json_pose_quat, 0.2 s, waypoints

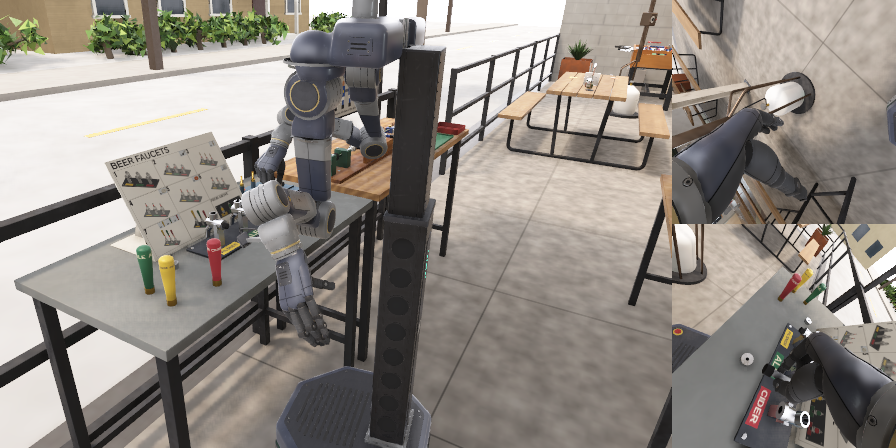R 320 -104 138, -1 -4 -100, 22 98 -4, 2, tips 15 33 124, 16 55 126, 6 45 63, -10 42 56, -22 42 51. L -29 462 139, -58 -43 -69, 5 -87 49, 96, tips 15 12 123, 21 -106 124, 4 -106 125, -13 -107 122, -28 -104 102. Base. Camera -269 1202 682, 26 -87 -42, -96 -30 3
{"right": {"position": [0.320, -0.104, 0.138], "rotation": [0.001, -0.108, -0.994, 0.019], "gripper": 0.002, "thumb": [0.015, 0.033, 0.124], "index": [0.016, 0.055, 0.126], "middle": [0.006, 0.045, 0.063], "ring": [-0.010, 0.042, 0.056], "little": [-0.022, 0.042, 0.051]}, "left": {"position": [-0.029, 0.462, 0.139], "rotation": [0.251, 0.918, -0.056, -0.303], "gripper": 0.096, "thumb": [0.015, 0.012, 0.123], "index": [0.021, -0.106, 0.124], "middle": [0.004, -0.106, 0.125], "ring": [-0.013, -0.107, 0.122], "little": [-0.028, -0.104, 0.102]}, "base": [0.000, 0.000, 0.000]}

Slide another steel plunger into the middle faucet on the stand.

{"right": {"position": [0.309, -0.060, 0.129], "rotation": [0.003, -0.105, -0.994, 0.021], "gripper": 0.000, "thumb": [0.016, 0.044, 0.121], "index": [0.018, 0.044, 0.121], "ring": [-0.011, 0.042, 0.056], "little": [-0.021, 0.041, 0.051]}}
